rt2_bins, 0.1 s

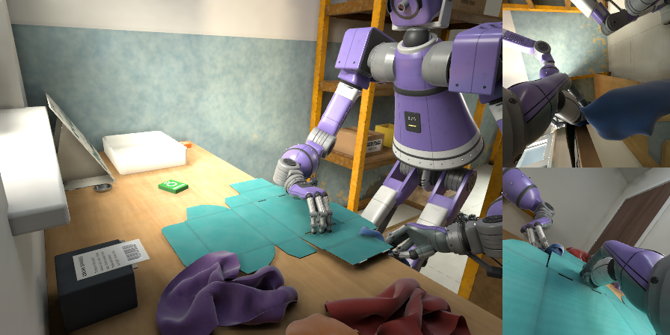R 489 75 753, 18 64 -75, 20 72 66, 0, tips 15 52 121, 22 58 127, 4 53 124, -13 47 122. L 402 209 711, 72 -41 -56, 49 87 0, 0, tips 1 -43 122, 20 -43 123, 10 -54 129, -13 -47 122. Base. Camera 1036 560 1155, -53 -78 -33, -83 55 2

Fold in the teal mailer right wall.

0 128 128 128 128 128 128 255 128 128 128 128 128 128 128 128 128 128 128 128 129 127 134 128 128 128 255 128 128 128 128 128 128 128 128 128 128 128 128 128 128 128
